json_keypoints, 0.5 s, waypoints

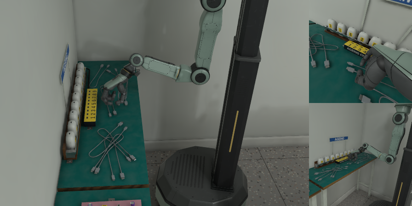R 515 202 29, -9 35 -93, 93 37 5, 5, tips 22 39 129, 24 74 130, 8 52 90, -13 48 80. Base. Camera 97 1732 1114, 11 -82 -56, -99 -16 4
{"arm": {"points": [525.1, 159.4, 140.7, 503.1, 197.4, 28.3, 526.4, 206.6, 29.6], "thumb": [22.3, 38.8, 128.5], "index": [24.3, 73.9, 130.2], "middle": [8.2, 52.2, 89.9], "ring": [-13.5, 48.2, 80.0]}, "base": [0.0, 0.0, 0.000]}

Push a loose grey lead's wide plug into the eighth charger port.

{"arm": {"points": [523.2, 167.1, 116.3, 500.4, 203.9, 3.7, 524.1, 213.6, 5.0], "thumb": [22.5, 38.5, 129.1], "index": [24.0, 74.3, 130.6], "middle": [8.2, 52.3, 90.0], "ring": [-13.5, 48.2, 80.1]}, "base": [0.0, 0.0, 0.001]}
